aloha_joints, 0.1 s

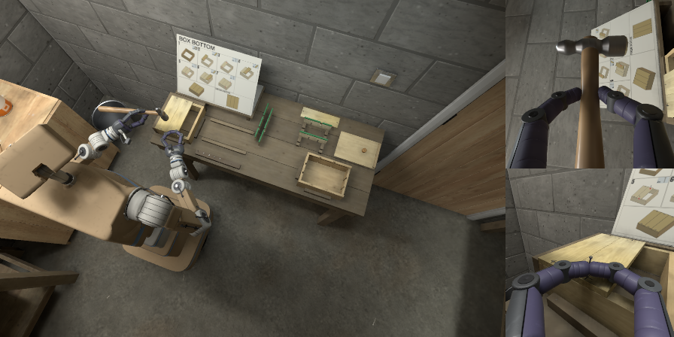R joints 3 22 -51 101 17 0 106, 433 -46 85, 82 57 1, 57 -82 0, 0, tips 0 -7 130, 0 5 131. L joints -1 12 -37 130 1 -23 7, 409 19 261, 79 -60 13, 11 -8 -99, 15, tips 0 17 145, 0 -15 145. Torso joints 512. Base. Camera -14 -662 1385, 29 12 -95, 35 -94 -1
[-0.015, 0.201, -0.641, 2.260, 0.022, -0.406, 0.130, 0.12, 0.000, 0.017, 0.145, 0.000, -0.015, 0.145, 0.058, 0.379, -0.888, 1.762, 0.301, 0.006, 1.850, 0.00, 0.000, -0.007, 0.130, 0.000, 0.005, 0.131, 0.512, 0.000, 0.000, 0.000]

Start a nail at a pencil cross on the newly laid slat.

[-0.012, 0.197, -0.641, 2.266, 0.023, -0.410, 0.133, 0.01, 0.000, -0.012, 0.130, 0.000, 0.019, 0.126, 0.057, 0.377, -0.890, 1.758, 0.301, 0.008, 1.849, 0.00, 0.000, -0.003, 0.128, 0.000, 0.000, 0.127, 0.512, 0.000, 0.000, 0.000]
